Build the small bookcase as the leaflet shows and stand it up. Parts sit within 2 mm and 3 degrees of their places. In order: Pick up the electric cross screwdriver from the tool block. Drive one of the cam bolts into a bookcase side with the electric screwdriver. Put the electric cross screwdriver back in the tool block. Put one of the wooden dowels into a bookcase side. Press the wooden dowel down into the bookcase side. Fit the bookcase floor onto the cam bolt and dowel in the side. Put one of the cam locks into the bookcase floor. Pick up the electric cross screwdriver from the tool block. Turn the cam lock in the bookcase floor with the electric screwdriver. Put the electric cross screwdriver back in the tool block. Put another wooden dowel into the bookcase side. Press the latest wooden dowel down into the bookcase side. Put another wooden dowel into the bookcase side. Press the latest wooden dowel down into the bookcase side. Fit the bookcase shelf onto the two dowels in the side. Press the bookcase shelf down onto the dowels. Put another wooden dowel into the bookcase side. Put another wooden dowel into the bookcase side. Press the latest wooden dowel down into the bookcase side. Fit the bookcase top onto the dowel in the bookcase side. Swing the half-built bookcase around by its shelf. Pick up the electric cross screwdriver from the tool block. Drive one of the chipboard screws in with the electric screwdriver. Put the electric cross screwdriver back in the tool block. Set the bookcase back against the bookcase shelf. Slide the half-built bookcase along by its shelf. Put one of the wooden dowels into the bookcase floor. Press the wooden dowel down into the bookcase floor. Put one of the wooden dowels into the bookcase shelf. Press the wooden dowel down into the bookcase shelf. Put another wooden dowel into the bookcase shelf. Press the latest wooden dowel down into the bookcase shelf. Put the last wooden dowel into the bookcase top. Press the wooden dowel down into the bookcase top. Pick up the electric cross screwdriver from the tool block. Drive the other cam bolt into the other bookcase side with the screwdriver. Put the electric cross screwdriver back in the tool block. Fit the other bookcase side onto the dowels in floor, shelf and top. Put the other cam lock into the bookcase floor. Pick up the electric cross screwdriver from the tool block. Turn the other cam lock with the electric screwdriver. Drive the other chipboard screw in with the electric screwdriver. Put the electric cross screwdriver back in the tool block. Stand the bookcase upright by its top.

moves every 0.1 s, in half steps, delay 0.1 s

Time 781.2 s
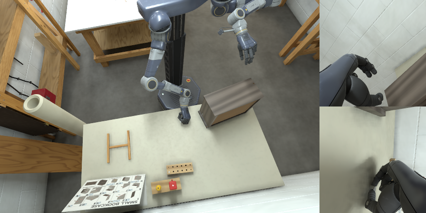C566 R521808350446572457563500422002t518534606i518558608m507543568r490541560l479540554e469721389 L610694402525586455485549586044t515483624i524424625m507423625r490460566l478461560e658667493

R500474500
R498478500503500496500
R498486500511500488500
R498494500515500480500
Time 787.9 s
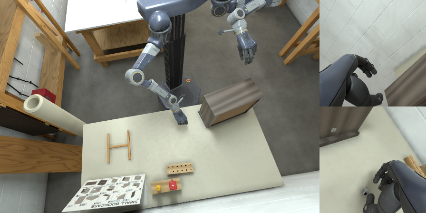C566 R522802350491599492563500422015t518526607i518567608m507544574r490540566l479539560e454698384 L610694402525586455485549586044t515483624i524424625m507423625r490460566l478461560e658667493

R501500504476502529500e510558517
R500500502476500529500e513562520
R501500504476500529500e520556515
R501502504476500529500
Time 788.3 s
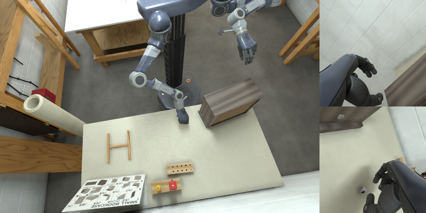C566 R521802350469592475562500422015t518526607i518567608m507544574r490540566l479539560e456710388 L610694402525586455485549586044t515483624i524424625m507423625r490460566l478461560e658667493

R500502502478500529500
R500502502478500529500
R501502504479500525500
R500502502484500518500
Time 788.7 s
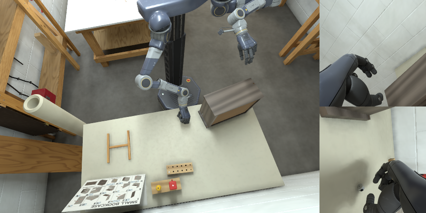C566 R521802350451577461562500422015t518526607i518567608m507544574r490540566l479539560e466717387 L610694402525586455485549586044t515483624i524424625m507423625r490460566l478461560e658667493

R498500500491500509500
R498500502
hold
hold
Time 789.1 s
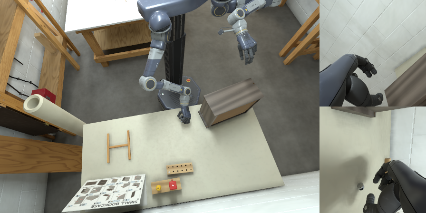C566 R521802350446572457562500422015t518526607i518567608m507544574r490540566l479539560e468718387 L610694402525586455485549586044t515483624i524424625m507423625r490460566l478461560e658667493

R500512502500498500500
R500526502500494500500
R500528502500494500500
R498522502
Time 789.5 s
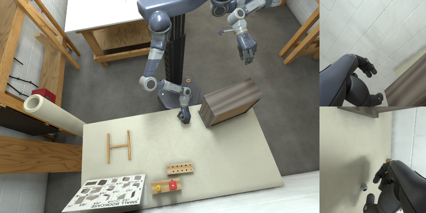C566 R521805350447572455564500423015t518526607i518567608m507544574r490540566l479539560e469720388 L610694402525586455485549586044t515483624i524424625m507423625r490460566l478461560e658667493

R498516502500498500500
R500512502e501512508
R500508502e499510508
hold
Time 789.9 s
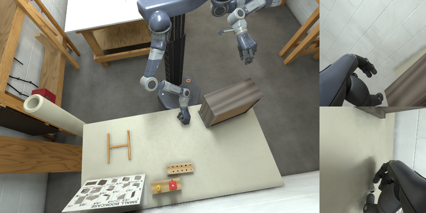C566 R521809350447572455565500424015t518526607i518567608m507544574r490540566l479539560e469722389 L610695402525586455485549586044t515483624i524424625m507423625r490460566l478461560e658667493

hold
hold
Rt500505500i500495500
hold
Ri500495500
